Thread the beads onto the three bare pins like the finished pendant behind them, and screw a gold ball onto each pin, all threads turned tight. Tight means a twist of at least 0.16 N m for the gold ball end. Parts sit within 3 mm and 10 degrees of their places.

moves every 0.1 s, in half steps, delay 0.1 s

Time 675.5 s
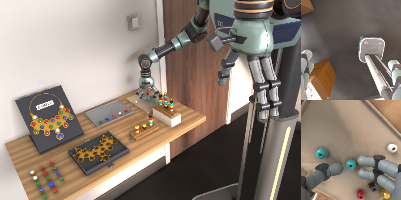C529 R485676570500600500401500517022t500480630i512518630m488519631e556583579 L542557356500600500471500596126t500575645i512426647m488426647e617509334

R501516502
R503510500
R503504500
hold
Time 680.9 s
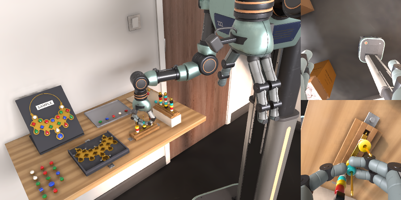C529 R481669495500600500407500537006t500486629i512505630m488513631e557604518 L542557355500600500471500596126t500575645i512426647m488426647e617509334

hold
hold
hold
Rt500501500m500497499
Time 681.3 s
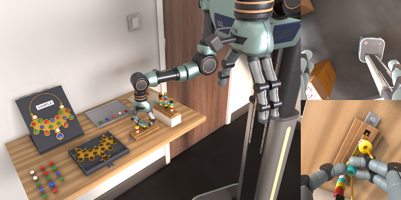C529 R481670495500600500407500537006t500486629i512505630m488513631e557604518 L542557355500600500471500596126t500575645i512426647m488426647e617509334

R501496502t500501500m500499500
Rt500499500i500501500m500501500
R501492502t500497500i500503500m500503500
R500474503t500496499i500505500m500504499
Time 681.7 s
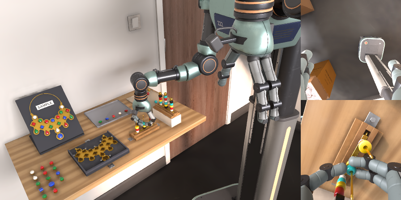C529 R481669495500600500407500537007t500486630i512505630m488514632e557604518 L542557355500600500471500596126t500575645i512426647m488426647e617509334

R501452504t500495499i500508500m500505499
R501426507499490498500t500498500i500509501m500502500
R499412516499474498500
R494428545500450500500i500505501m500499500
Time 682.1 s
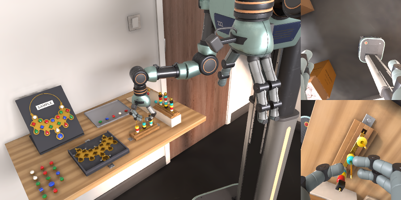C529 R481660495500600500406500535017t500481629i512512630m488518631e557604518 L542557355500600500471500596126t500575645i512426647m488426647e617509334

R489456577500430500500t500501500
R487480594500420500500
R485490598500418500500
R485498598500416500500
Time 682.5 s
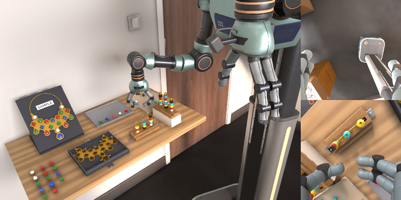C529 R478649508500600500401500490018t500482629i512517631m488517631e553603533 L542557355500600500471500596126t500575645i512426647m488426647e617509334

R485506598500416500500
R485518595500416500500
R487526594500416500500
R486534592500414500500
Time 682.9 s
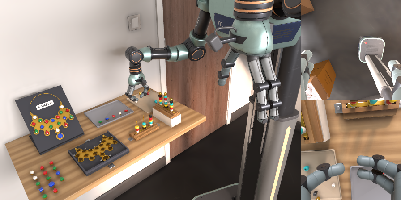C529 R475651528500600500424500435018t500482629i512517631m488517631e550597555 L542556356500600500471500596126t500575645i512426647m488426647e617510334

R488540588500416500500
R488544585500418500500
R488548585500416500500
R487550581500416500500
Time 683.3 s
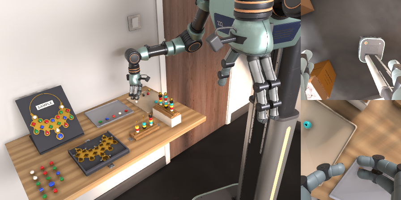C529 R472659547500600500476500403018t500482629i512517631m488517631e548590567 L542556356500600500471500596126t500575645i512426647m488426647e617510334

R489550577501416502500
R491548573501422502500
R493540559501436502500
R495526539500458500500
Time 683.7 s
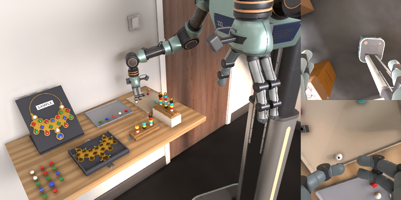C529 R469670564501600500535500406018t500482629i512517631m488517631e544588570 L542557356500600500471500596126t500575645i512426647m488426647e617509334

R499512518500478500500
hold
R503500500
hold
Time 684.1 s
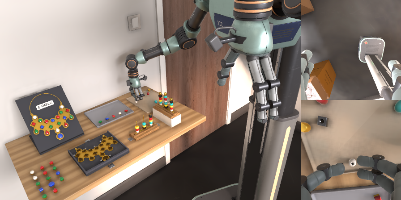C529 R468674569501600500553500415018t500482629i512517631m488517631e542587569 L542556356500600500471500596126t500575645i512426647m488426647e617509334

hold
R503506500
R504514499
R504520499
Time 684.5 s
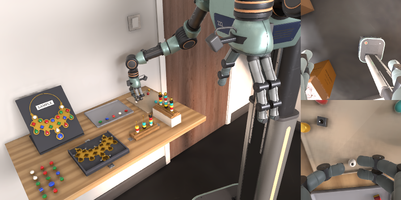C529 R468674569501600500553500415018t500482629i512517631m488517631e542587569 L542556356500600500471500596126t500575645i512426647m488426647e617509334

R503520500
R501514502
R501510502
hold
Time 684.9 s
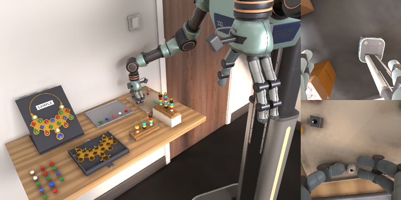C529 R468679569501600500553500415018t500482629i512517631m488517631e541589566 L542557356500600500471500596126t500575645i512426647m488426647e617509334

hold
hold
hold
Rt500505500i500495500m500495500
hold
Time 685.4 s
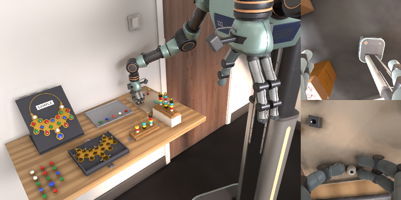C529 R468679569501600500553500415016t500483629i512516631m488516631e541589566 L542556356500600500471500596126t500575645i512426647m488426647e617509334

Ri500495500m500495500
Rt500503500i500495500m500495500
Rt500503500i500495500m500495500
Rt500498500i500495500m500500499
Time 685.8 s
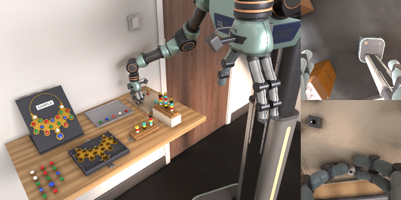C529 R468679569501600500553500415007t500487630i512511631m488512631e541589566 L542557356500600500471500596126t500575645i512426647m488426647e617509334

Ri500495500m500501499
Rt500501499i500500499m500498499
R502500499t500504498i500500499m500496499
Ri500500499
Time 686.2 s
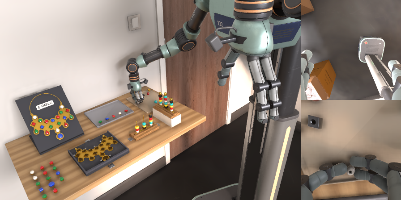C529 R468679569501600500553500415006t500486629i512507630m488511631e541589566 L542557356500600500471500596126t500575645i512426647m488426647e617509334

R502488499500502500500
R502470499500508500500
R503450490500526503500m500496498
R506436472500552503500t500502499
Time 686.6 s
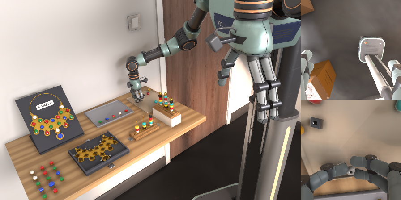C529 R468674568500600500545500411005t500487629i512507630m488511631e543588569 L542557356501600500471500596126t500575645i512426647m488426647e617509334

R512432453500570500500
R512438435499576498500
R512448427499576498500
R512452425500576500500
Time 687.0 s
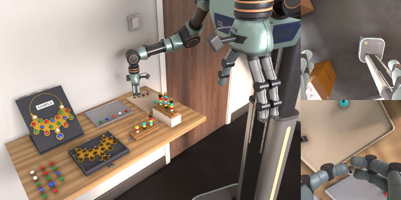C529 R471661556500600500495500400005t500487629i512507630m488511631e547587571 L542556356500600500471500596126t500575645i512426647m488426647e617509334

R514452421500578500500
R514456421499578498500
R513460419499578498500
R513464416500578500500
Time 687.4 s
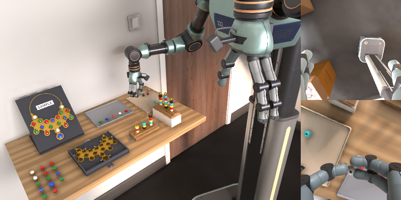C529 R473652539500600500442500418005t500487629i512507630m488511631e548592564 L542557356500600500471500596126t500575645i512426647m488426647e617509334

R517472414500578500500
R517480411500578500500
R515490412498578501500
R515502412500578500500
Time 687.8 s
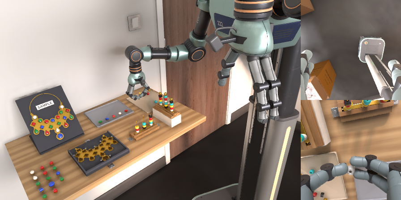C529 R476648522500600500411500455005t500487629i512507630m488511631e550598552 L542557356500600500471500596126t500575645i512426647m488426647e617509334

R517512411500578500500
R515518415500574500500
R514522421500570500500
R512522430500564500500
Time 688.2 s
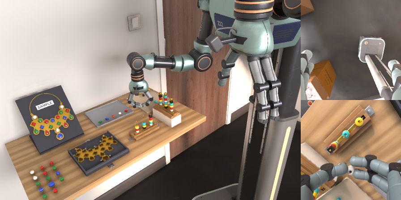C529 R479651504500600500400500510005t500487629i512507630m488511631e553604530 L542557355500600500471500596126t500575645i512426647m488426647e617509334

R510516451498546501500
R506508475498524501500
R504502495500510500500
R501500502
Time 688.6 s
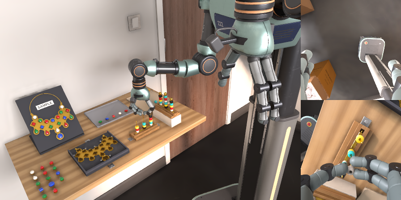C529 R480654494500600500407500537005t500487629i512507630m488511631e556604518 L542557355500600500471500596126t500575645i512426647m488426647e617509334

hold
hold
hold
R501502502
R500508503
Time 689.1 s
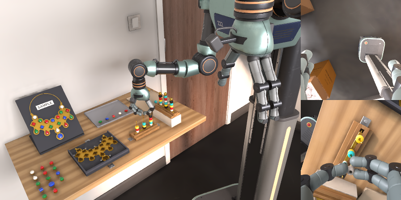C529 R480654494500600500407500538005t500487629i512507630m488511631e556604517 L542557355500600500471500596126t500575645i512426647m488426647e617509334

R500512503
R500514503
R502518503
R502526503
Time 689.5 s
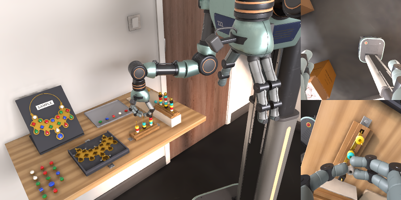C529 R480657494500600500407500538005t500487629i512507630m488511631e556604517 L542557355500600500471500596126t500575645i512426647m488426647e617509334

R501532502
R501536502
R500530503
R501522504
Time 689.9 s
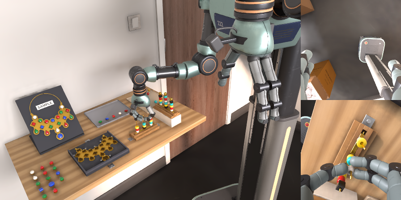C529 R480664494501600500407500538005t500487629i512507630m488511631e556604518 L542557355500600500471500596126t500575645i512426647m488426647e617509334

hold
R502502503
hold
hold
R501498502t500501500m500498499
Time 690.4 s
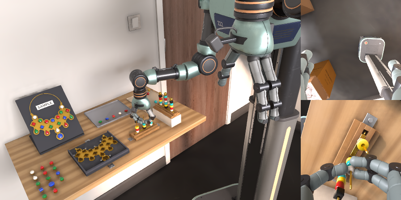C529 R480666495500600500407500538005t500487629i512507630m488511631e556604518 L542557355500600500471500596126t500575645i512426647m488426647e617509334

Rt500500501m500499500
R501496502t500498500i500502500m500502500
R501492502t500497499i500503500m500503500
R501476502t500496499i500505500m500504499
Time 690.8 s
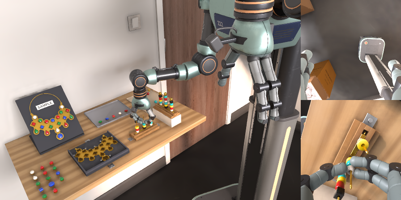C529 R480666495500600500407500538007t500486630i512507630m488512631e556604518 L542557355500600500471500596126t500575645i512426647m488426647e617509334

R501456504498496501500t500494500i500509501m500506500
R495438516498484501500t500497500i500508501m500505500
R489430534500470500500
R478460563500452500500i500503500
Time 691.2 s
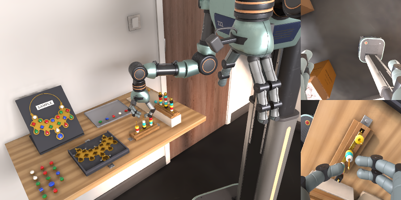C529 R479654498500600500404500527019t500481629i512516631m488518631e555604521 L542557355500600500471500596126t500575645i512426647m488426647e617509334

R468498589500438500500
R464520604500430500500
R464524607500430500500
R467522604500430500500
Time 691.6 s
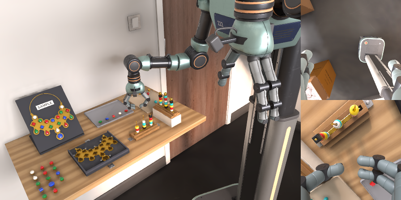C529 R472656517500600500402500479020t500481629i512518631m488518631e548601541 L542557356500600500471500596126t500575645i512426647m488426647e617509334

R473522602500430500500
R483524605500428500500
R494524603500430500500
R507524606500430500500
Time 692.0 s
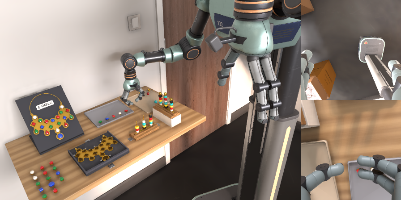C529 R467661539500600500425500433020t500481629i512518631m488518631e544595558 L542557355500600500471500596126t500575645i512426647m488426647e617510334

R517524606500432500500
R525524607500430500500
R533522601498430501500
R539522599500428500500
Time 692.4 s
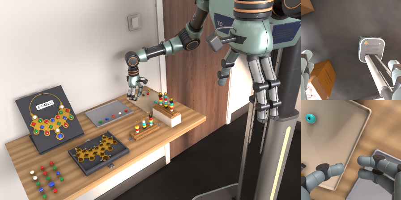C529 R471666559501600500461500408020t500481629i512518631m488518631e546589569 L542556356500600500471500596126t500575645i512426647m488426647e617510334

R542522596501430502500
R546522596501430502500
R548522592500432500500
R544518582500440500500
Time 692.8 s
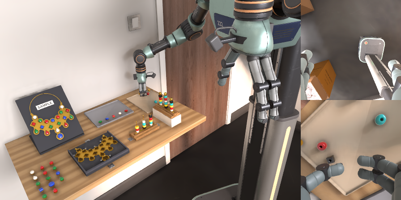C529 R480671579500600500511500401020t500481629i512518631m488518631e551580581 L542557356500600500471500596126t500575645i512426647m488426647e617509334

R533514563500452500500
R522508538500470500500
R512504519500484500500
hold
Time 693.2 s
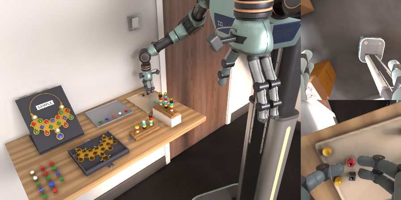C529 R486674591500600500540500408020t500481629i512518631m488518631e553575586 L542556356500600500471500596126t500575645i512426647m488426647e617509334

hold
hold
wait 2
R503506500
R502514499
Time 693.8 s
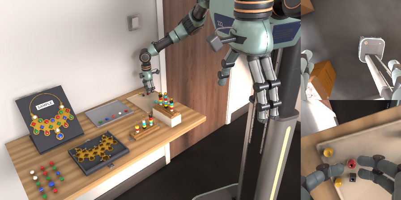C529 R486674591500600500541500409020t500481629i512518631m488518631e554574586 L542556356500600500471500596126t500575645i512426647m488426647e617509334

R502520499
R501520502
R503516500
R502508499
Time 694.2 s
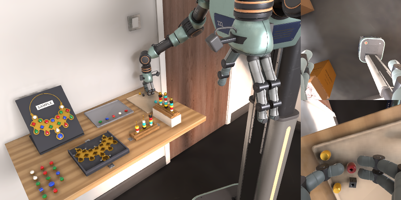C529 R486678591501600500541500409020t500481629i512518631m488518631e553578583 L542557356500600500471500596126t500575645i512426647m488426647e617509334

R501504502
hold
hold
hold
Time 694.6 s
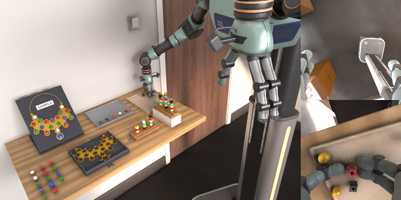C529 R486679591500600500541500409020t500481629i512518631m488518631e552579582 L542556356500600500471500596126t500575645i512426647m488426647e617509334

Rt500506500i500495500m500495500
hold
Ri500495500m500495500
Rt500503500i500495500m500495500
Rt500498500i500495500m500499500
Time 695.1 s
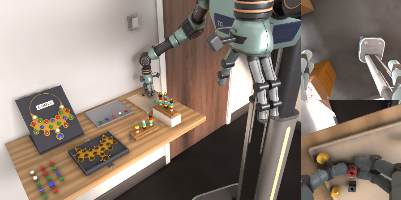C529 R486679591500600500541500409010t500486629i512513631m488514631e552579582 L542557356500600500471500596126t500575645i512426647m488426647e617509334

Ri500495500
Ri500495500m500501500
Ri500495500
Rt500503499i500499499m500498499
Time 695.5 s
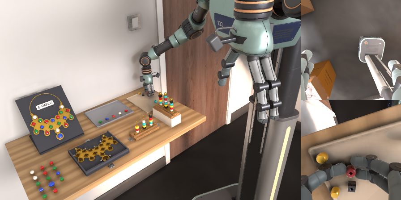C529 R486679591500600500541500409009t500484629i512506631m488514631e552579582 L542557356500600500471500596126t500575645i512426647m488426647e617509334

Rt500504499i500500499m500496499
R502486499500504500500
R502466499500510500500
R496450482500524500500i500499500
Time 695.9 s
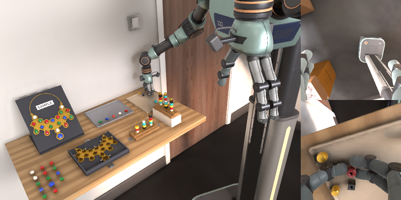C529 R486678591500600500539500408006t500486629i512506630m488513631e553578583 L542557356500600500471500596126t500575645i512426647m488426647e617509334

R488444451500548500500
R479448420500564500500m500496498
R475462406500570500500
R469472395500574500500
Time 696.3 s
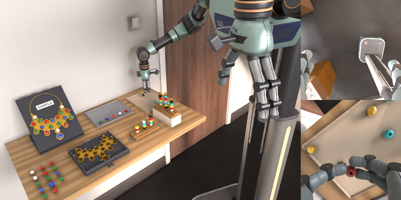C529 R482667579500600500504500400006t500486629i512505630m488512631e554574587 L542556356500600500471500596126t500575645i512426647m488426647e617509334

R469478395500574500500
R473478397498574501500
R478476393498576501500
R485476395500572500500
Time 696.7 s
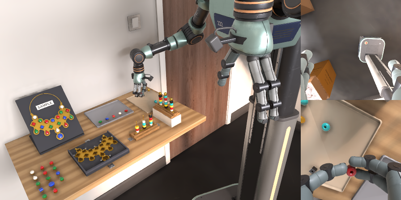C529 R476662557500600500452500412005t500486629i512505630m488512631e552584577 L542557356501600500471500596126t500575645i512426647m488426647e617509334

R491474393500572500500
R498474393500572500500
R505472392500574500500
R512472395500572500500
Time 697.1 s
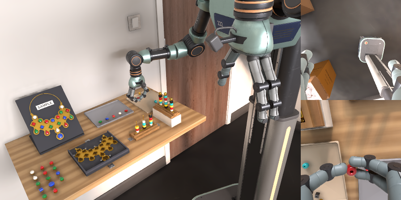C529 R474657534500600500414500448005t500486629i512505630m488512631e550595560 L542557356500600500471500596126t500575645i512426647m488426647e617509334

R516472394500574500500
R519478391500574500500
R519490394500572500500
R518498402498566501500
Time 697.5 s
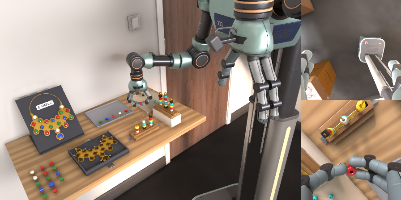C529 R478652511500600500400500499005t500486629i512505630m488512631e552602538 L542557356500600500471500596126t500575645i512426647m488426647e617509334

R516506417500558500500
R513508442500542500500
R508506471500522500500
R504502492498508501500
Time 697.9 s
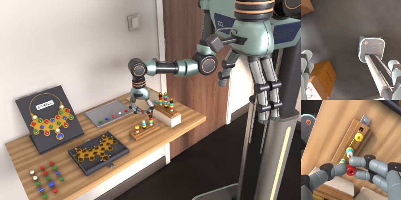C529 R480653495500600501407500536005t500486629i512505630m488512631e556604519 L542557355500600500471500596126t500575645i512426647m488426647e617509334

hold
hold
R501500502500500500500
hold
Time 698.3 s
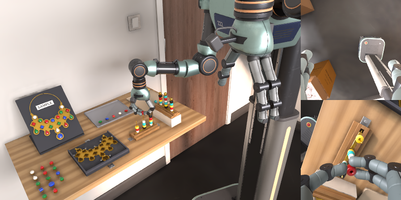C529 R481654495500600500407500537005t500486629i512505630m488512631e557604517 L542557356500600500471500596126t500575645i512426647m488426647e617509334

hold
R501500504
R502504506
R504510505
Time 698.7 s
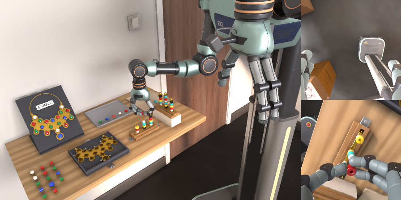C529 R480654494500600500407500537005t500486629i512505630m488512631e556604517 L542557355500600500471500596126t500575645i512426647m488426647e617509334

R502514503
R501524502
R501532502
R501532502
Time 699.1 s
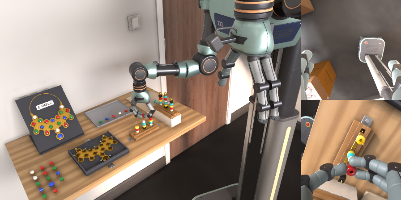C529 R481658495500600500407500537005t500486629i512505630m488512631e557604518 L542557355500600500471500596126t500575645i512426647m488426647e617509334

R501526502
R502514503
hold
hold
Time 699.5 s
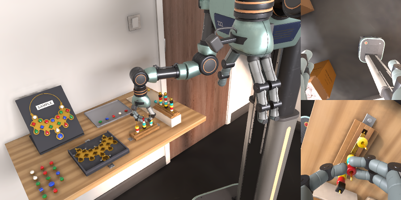C529 R481663495500600500407500537005t500486629i512505630m488512631e557604518 L542557355500600500471500596126t500575645i512426647m488426647e617509334

hold
R501496502m500498500
Rt500500499m500499500
R500496503t500498500i500502500m500501500
R500492503t500497500i500503500m500503499
